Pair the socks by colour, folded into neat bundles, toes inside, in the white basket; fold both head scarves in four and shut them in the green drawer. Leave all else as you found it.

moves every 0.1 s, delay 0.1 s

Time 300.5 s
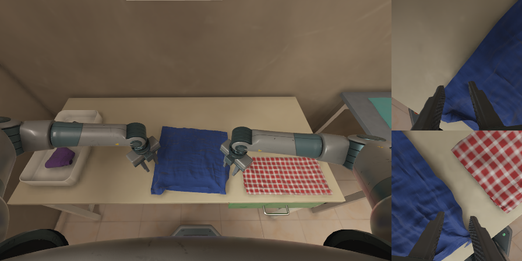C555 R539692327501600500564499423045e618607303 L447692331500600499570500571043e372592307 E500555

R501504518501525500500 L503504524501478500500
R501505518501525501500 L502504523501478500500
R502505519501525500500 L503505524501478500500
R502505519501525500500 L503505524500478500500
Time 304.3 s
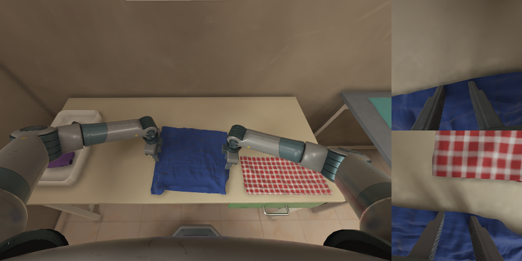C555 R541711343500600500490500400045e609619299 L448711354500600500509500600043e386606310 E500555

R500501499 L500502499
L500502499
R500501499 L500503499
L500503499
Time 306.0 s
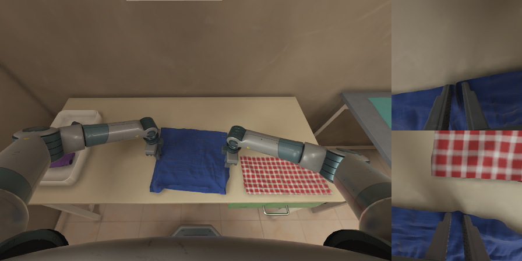C555 R541712343500600500490500400020e609620299 L448712354500600500509500600020e387607310 E500555

hold
R500501499500500500493 L499502498500500500493
hold
hold
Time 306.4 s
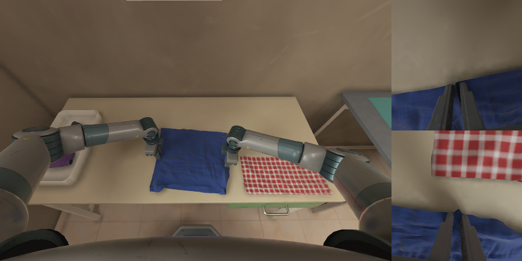C555 R540712343500600500490500400014e609620299 L448712354500600500509500600013e387607310 E500555

hold
R500502499500500500494 L499502499500500500495
hold
R500501499500500500503
hold
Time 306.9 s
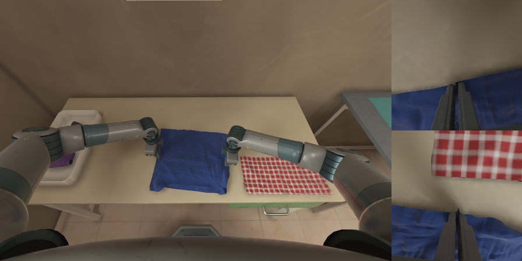C555 R540712343500600500490500400006e609620299 L448712354500600500509500600007e386607310 E500555

R500501499500500500495 L499502499500500500495
R500502499
hold
hold
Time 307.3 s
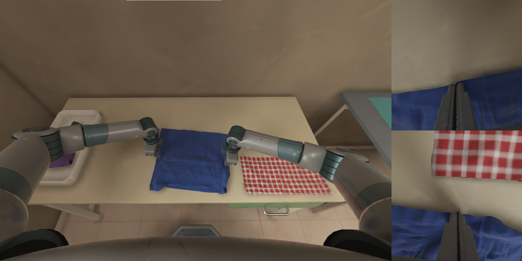C555 R540712343500600500490500400001e609620299 L448712354500600500509500600002e386607310 E500555

R501501499
hold
hold
R500502499
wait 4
R501496499 L499496499
R501489499 L499489499
R501483499 L500483499
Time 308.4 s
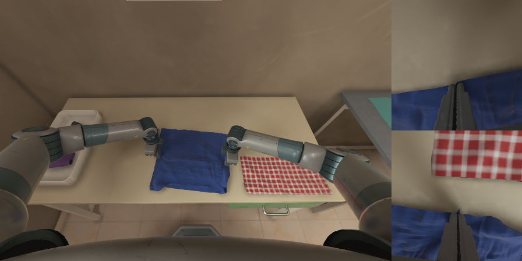C555 R540712343500600500490500400001e609620299 L448712354500600500509500600002e386606310 E500555

R500479499 L500479498
R500474499 L500474498
R500469500500499500500 L500469498
R501465501 L499465498
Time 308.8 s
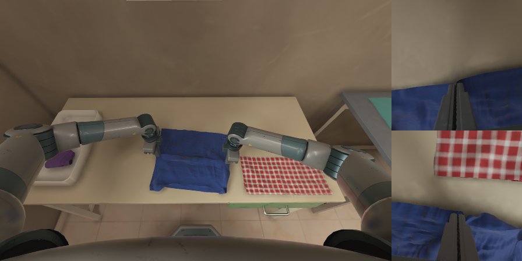C555 R540705343500600500490500400001e611618299 L448705354500600500509500600002e384604310 E500555

R501463501 L500463498499499500500
R501463500500499500500 L500462498
R501463500 L500463497
R501463500500499500500 L499463497
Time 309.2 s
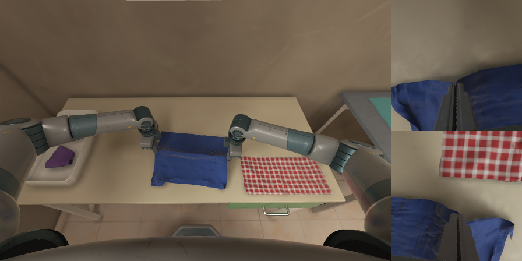C555 R541694343500600500492500400001e614613301 L448694353500600500508500600002e380598310 E500555

R501462500 L499463496
R501462499500499500500 L499462494500499501500
R501462498500498500500 L499462491500498501500
R501462497 L499462488
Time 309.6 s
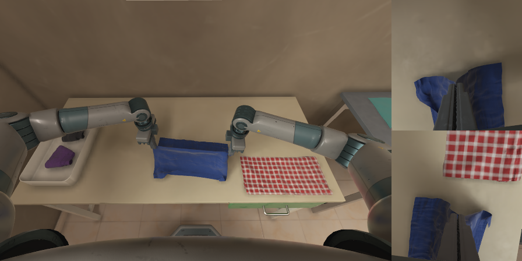C555 R541682344500600501492501400001e616608304 L448682352500600500508500600002e377593311 E500555

R501462496499497500500 L498461488500497500500
R500461496 L498461487
R500461496499497500500 L498461487499497500500
R500461497 L498461487
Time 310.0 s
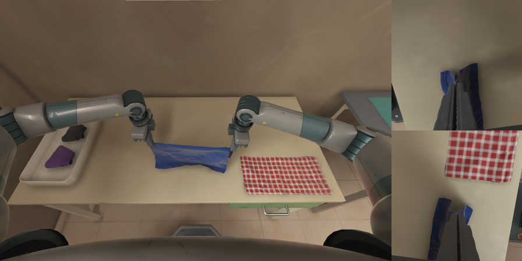C555 R541669343500600500495500400001e618603306 L447669349500600500505500600002e373588311 E500555

R501463495500498500500 L498463486499498500500
R501470486498498500500 L499471478497498500500
R501479476495498500500 L499479470495498500500e493489498
R500486468493499500500 L498486464493499501500
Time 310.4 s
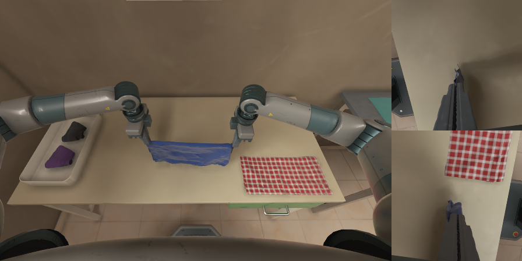C555 R541658340499600499498499400001e620598308 L447659343500600499502501600002e370583310 E500555

R500489466492499500500 L498488461492499501500
R500490464492499500500 L498490461492499500500
R500490465492499500500e503494502 L498490460492499500500
R500490464492499500500e504488504 L499490460492499500500
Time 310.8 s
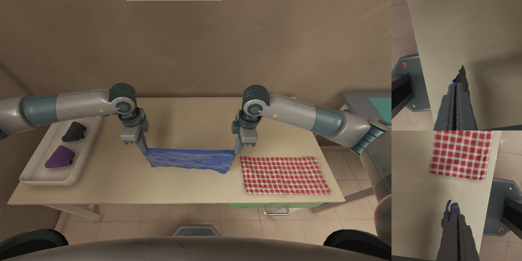C555 R541655330499600491499491400001e621598308 L446655332500600491501509600002e367581309 E500555

R500490466492499499500e504488505 L499490462492500501500
R501493474 L499492472494500501500
hold
R501498494498500500500
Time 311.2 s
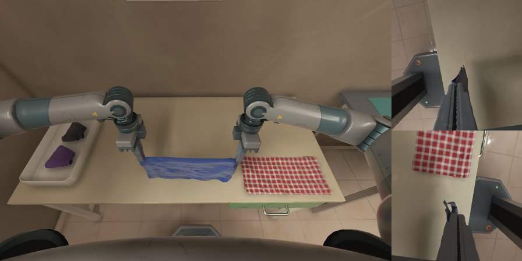C555 R541652320500599484500484401001e622595309 L446652321499599483501517599002e366580307 E500555

hold
hold
hold
L500499499500500500500
